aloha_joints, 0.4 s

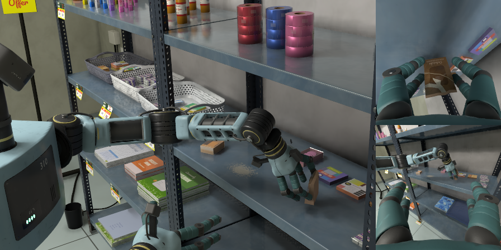R joints 32 43 -16 111 117 -59 45, 483 -85 178, 19 98 -8, 98 -19 -4, 112, tips 19 -66 131, 19 66 131, -19 66 131, -19 -66 131. L joints 81 38 -68 70 -131 83 100, 688 319 55, 50 25 -83, 19 90 39, 46, tips 19 31 131, 19 -31 131, -19 -34 131, -19 34 131. Torso joints 675. Camera 747 -896 707, -26 89 -36, 96 26 -7
[1.411, 0.664, -1.180, 1.224, -2.283, 1.447, 1.750, 0.42, 0.019, 0.031, 0.131, 0.019, -0.031, 0.131, -0.019, -0.034, 0.131, -0.019, 0.034, 0.131, 0.559, 0.754, -0.284, 1.940, 2.047, -1.023, 0.794, 1.00, 0.019, -0.066, 0.131, 0.019, 0.066, 0.131, -0.019, 0.066, 0.131, -0.019, -0.066, 0.131, 0.675]

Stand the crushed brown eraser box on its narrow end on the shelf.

[1.350, 0.718, -1.102, 1.307, -2.235, 1.469, 2.011, 0.42, 0.019, 0.031, 0.131, 0.019, -0.032, 0.131, -0.019, -0.016, 0.127, -0.019, 0.017, 0.128, 0.559, 0.754, -0.285, 1.940, 2.046, -1.023, 0.794, 1.00, 0.019, -0.066, 0.131, 0.019, 0.066, 0.131, -0.019, 0.066, 0.131, -0.019, -0.066, 0.131, 0.675]
